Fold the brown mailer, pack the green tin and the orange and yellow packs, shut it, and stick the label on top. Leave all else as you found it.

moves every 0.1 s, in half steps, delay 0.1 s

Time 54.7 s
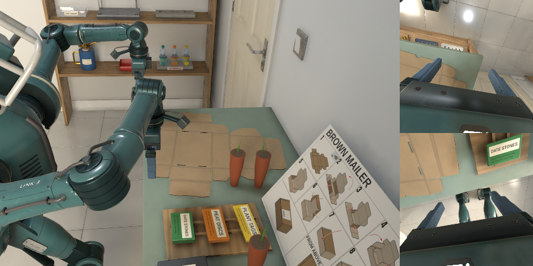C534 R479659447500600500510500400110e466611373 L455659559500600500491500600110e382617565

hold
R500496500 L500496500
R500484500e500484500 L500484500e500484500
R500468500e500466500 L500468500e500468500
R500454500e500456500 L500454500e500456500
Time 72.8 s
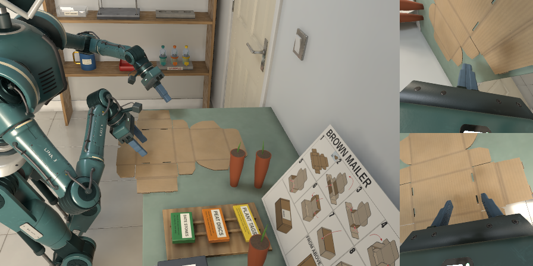C534 R466681497557582507513499401070e435669423 L485672563563568462457571556000e388643627

R437516564501500502500e546472556 L557504520422474549500
R446520553e568446544 L555508518423478551500
R461530535e540466531 L554510517424478553500
R473536520e507496517 L553510515426478554500
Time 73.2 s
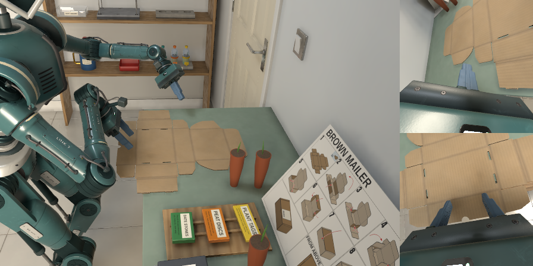C534 R453685509558581507513499401070e443665436 L497673567549558435425566502000e395648622

R485534510 L553514508428480555500
R495528503 L549526498436486555500
R500524500 L543536488448492551500
R502522499 L538544477456498549500
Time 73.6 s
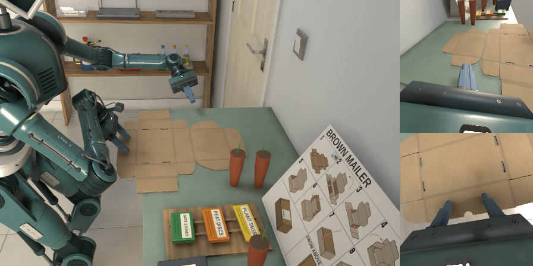C534 R450691511557582507513500401070e443665438 L507676568538536415408523468000e408654611

R503522501 L523534480473500532500
R504522499 L509516489490500514500
R504514499
hold
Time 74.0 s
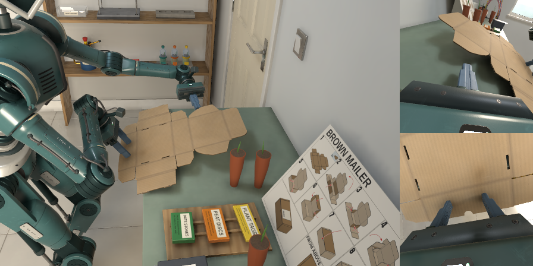C534 R451696511557582507513500401070e442667436 L511681564532527409406500467000e420654600

hold
hold
hold
L503504472
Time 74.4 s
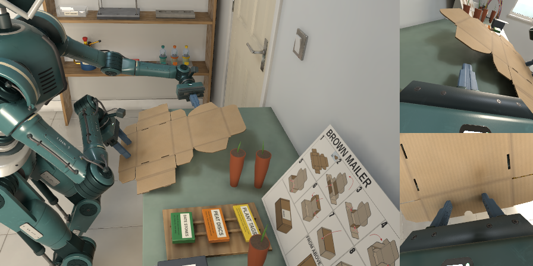C534 R451696511557582507513500401070e442667436 L511681564532528409406500467000e420654601

L506506443500498500500
R500502500 L507508428
L512508435
L516508437
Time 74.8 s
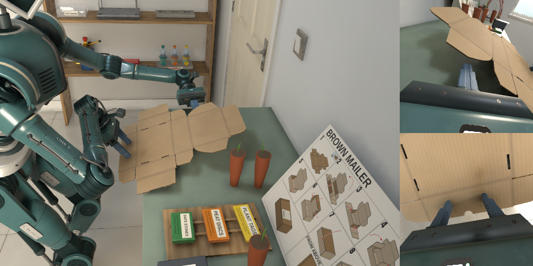C534 R451696511557582507513500401070e442667436 L513682553533528410406500466000e420657598

R500498500 L517506446
R500486500 L511504466
R503470501 L505502489
R511458505501500497500
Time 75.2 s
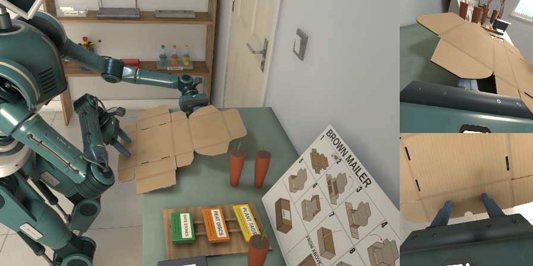C534 R451693511557582508513500401070e442666437 L516684544533528410406500466000e423658593

R523452506499498496500
R549460508502498492500e526470502
R572472510503500486500e527466494
R578492508502500489500
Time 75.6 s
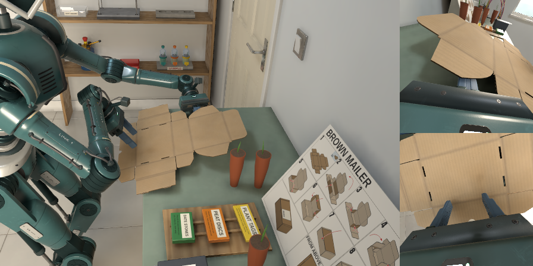C534 R458685512561579509514500401070e446662438 L516683544533528410406500466000e423658593

R569508507501500494500
R549518506
R529520504
R516522502
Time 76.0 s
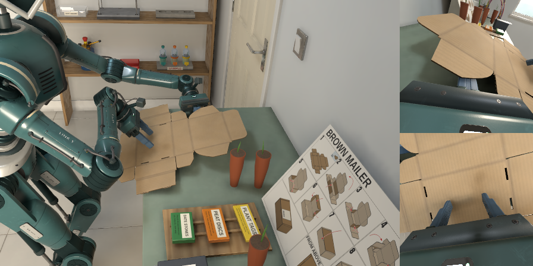C534 R471687514563577509514500401070e448659436 L516684544533528410406500466000e423658593

R506522501
R502524499
R500526500
R500526500
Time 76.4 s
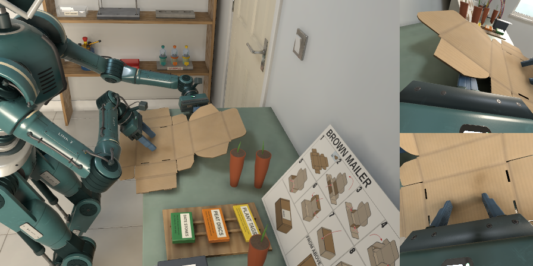C534 R473689514565576509514500401070e447660435 L515684544533528410406500466000e423658593

hold
hold
hold
hold
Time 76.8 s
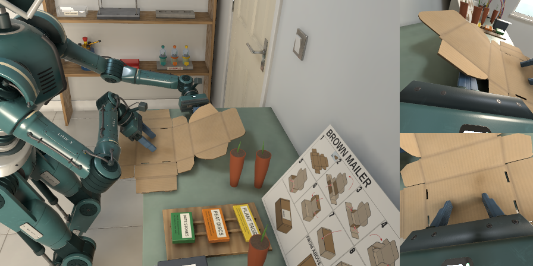C534 R473690514565575509514500401070e447660435 L515684544533528410406500466000e423658592

R500522500 L497470495492514481500
R500524500 L489442491488526460500
L478434488492530441500e507492500
L469440489500530428500
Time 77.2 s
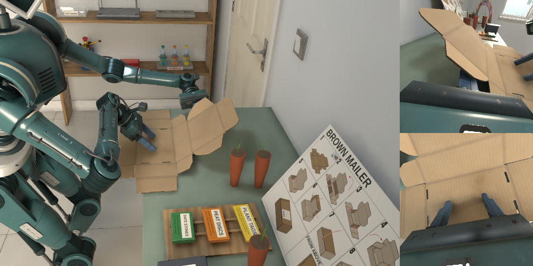C534 R473690514565575509514500401070e447660435 L514676543526517405404518477000e424657591

L463450491505526420500
L460456490506526419500
L459464489506526419500
L456472488506528419500
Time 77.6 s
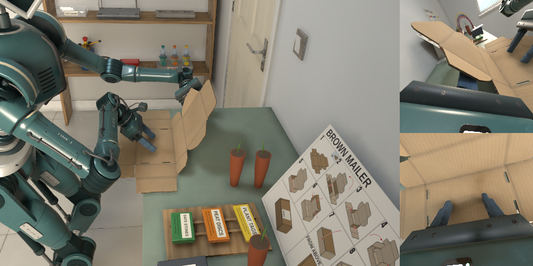C534 R473690514565575509514500401070e447660435 L504664540513508401434575498000e422659593

L451480484507532421500
L447488482510534424500
L441504479513540433500e500496507
L436522480521542445500
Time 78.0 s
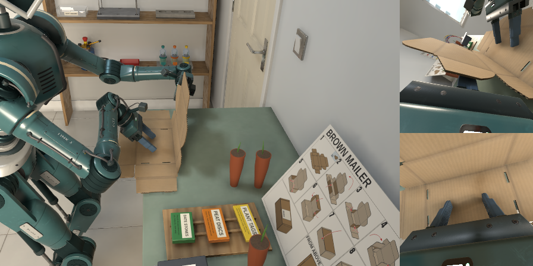C534 R473690514565575509514500401070e447660435 L494661537497512401479597512000e421660593

L445550482532538462500
L456568484539530479500
L476552492528518491500
hold
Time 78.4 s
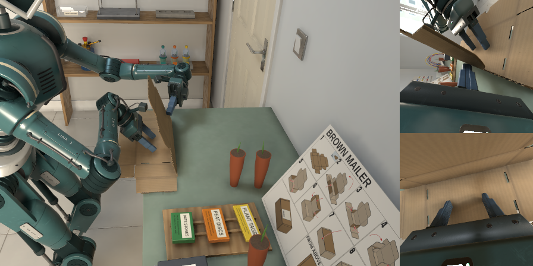C534 R473690514565575509514500401070e447660435 L483671533478537410509593536000e421658595

hold
L503504501
hold
hold
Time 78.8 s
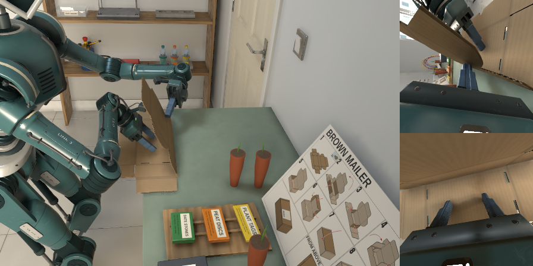C534 R473690514565575509514500401070e447660435 L483672533477539411511592538000e421658595

L498534504515494497500
L494562506528488496500
L486562504528482496500
L481544501524478496500
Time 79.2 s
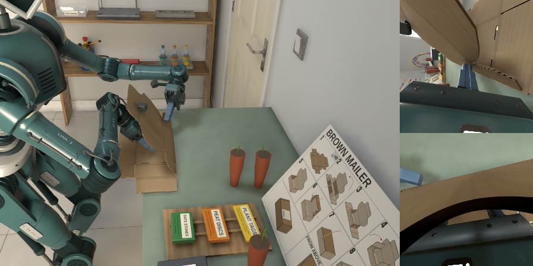C534 R473690514565575509514500401070e447660435 L482680534483551416510586550000e419659597

L481532501516482499500
L481530501509490503500
L483530499
hold
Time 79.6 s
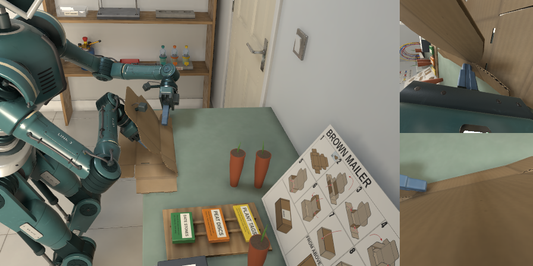C534 R473690514565575509514500401070e447660435 L480682534495558419506581558000e412661602

R500522500499500506500
hold
hold
hold
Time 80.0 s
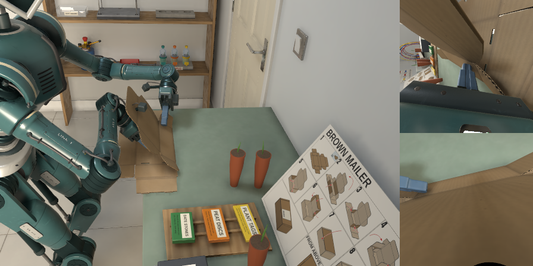C534 R473690514566575509514500401070e447660435 L480683534495558419506582558000e411662602

L488524501505502504500
hold
hold
L488524501504502507500
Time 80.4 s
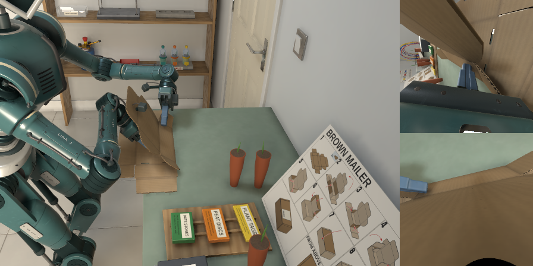C534 R473690514566575509514500401070e447660435 L480683534496558419507581558000e411662602

hold
hold
hold
hold
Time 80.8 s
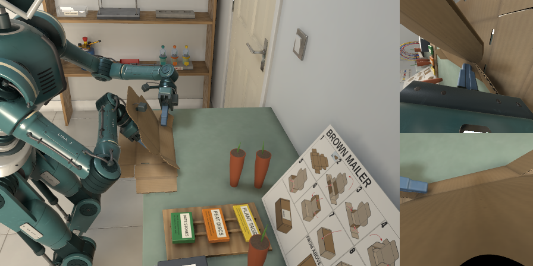C534 R473690514566575509514500401070e447660435 L480683534496558419506581558000e411662602

hold
hold
hold
L493520500502504506500
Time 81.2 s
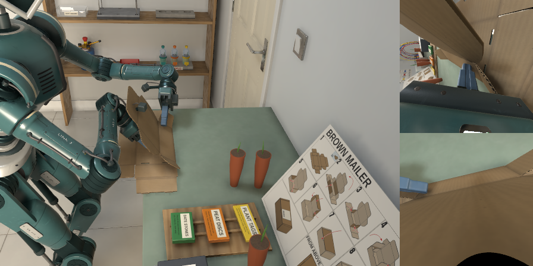C534 R473690514566575509514500401070e447660435 L479683534496558419506581558000e411662602

L508500502491518508500
L524472503475530509500
L530442506463524510500
L528422510458508509500
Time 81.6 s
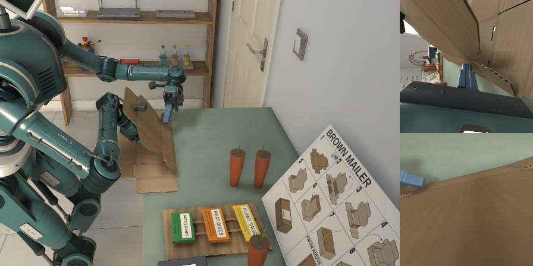C534 R473690514565575509514500401070e447660435 L482679534482547414510588546000e417660598

L529428526466492506500
R499520498 L533444546477480506500
R496508498 L530466571491472504500
R491496494e503494498 L528480589501466502500e462490554
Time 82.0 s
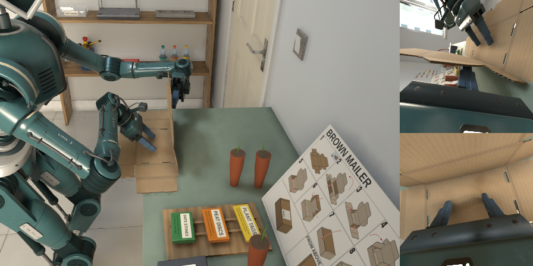C534 R473690514565576509514500401070e447660435 L488665541487527405503596527000e420658596

R488484493e506490498 L525486599506462498500
R490472492 L520488592506466498500
R491470494500502500500 L513496556504480499500
R493474493 L507500522503492501500
